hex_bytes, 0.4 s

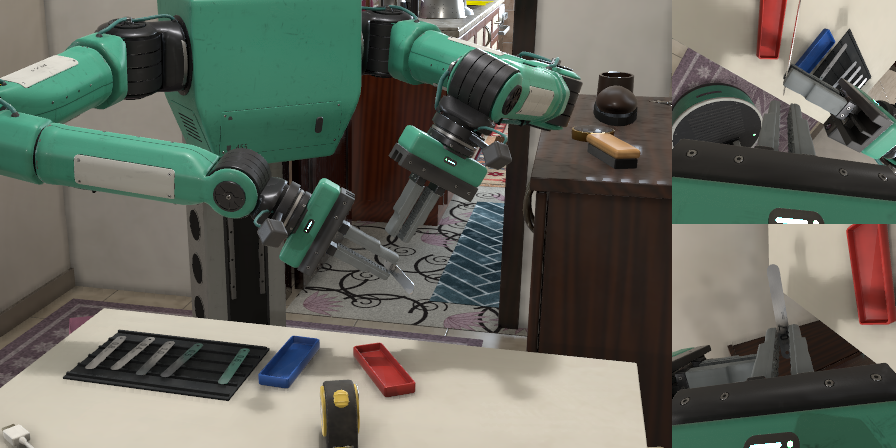R 58 387 1058, 87 49 -8, -49 87 -10, 12. L 80 352 1091, -49 87 -9, -83 -50 -25, 9. Camera 514, 0 30 95, 100 1 0

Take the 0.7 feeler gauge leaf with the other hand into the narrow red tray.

800800800800800800ECE8067FD92D81E80C7E4E94
